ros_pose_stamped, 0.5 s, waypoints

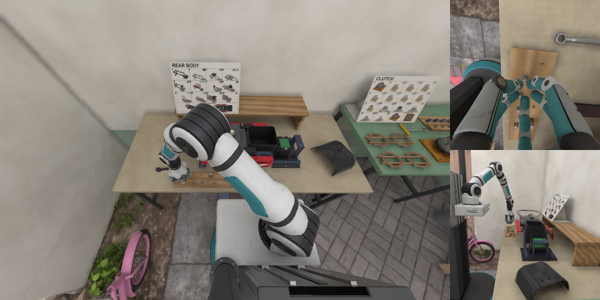R 360 440 73, 0 0 -100, 67 -75 0, 22, tips 0 -19 147, 18 -6 147, 11 15 147, -11 15 147, -18 -6 146. Base. Head 0 57. Camera 12 190 906, 54 0 -84, 0 -100 0
pose: {position: {x: 0.3596, y: 0.4399, z: 0.0734}, orientation: {x: 0.934, y: 0.357, z: -0.002, w: 0.001}}
gripper: {position: 0.0219}
thumb: {thumb_x: 0.0000, thumb_y: -0.0190, thumb_z: 0.1465}
index: {index_x: 0.0176, index_y: -0.0059, index_z: 0.1466}
middle: {middle_x: 0.0113, middle_y: 0.0153, middle_z: 0.1466}
ring: {ring_x: -0.0112, ring_y: 0.0151, ring_z: 0.1470}
little: {little_x: -0.0179, little_y: -0.0061, little_z: 0.1464}
base: {forward: 0.0000, left: 0.0000, turn_left: 0.000}
head: {pan: 0.001, tilt: 0.996}

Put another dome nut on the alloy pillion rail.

pose: {position: {x: 0.3603, y: 0.4381, z: 0.0226}, orientation: {x: 0.934, y: 0.356, z: -0.001, w: 0.000}}
gripper: {position: 0.0215}
thumb: {thumb_x: 0.0000, thumb_y: -0.0185, thumb_z: 0.1465}
index: {index_x: 0.0179, index_y: -0.0064, index_z: 0.1469}
middle: {middle_x: 0.0113, middle_y: 0.0149, middle_z: 0.1466}
ring: {ring_x: -0.0111, ring_y: 0.0150, ring_z: 0.1470}
little: {little_x: -0.0177, little_y: -0.0055, little_z: 0.1468}
base: {forward: 0.0001, left: 0.0000, turn_left: 0.000}
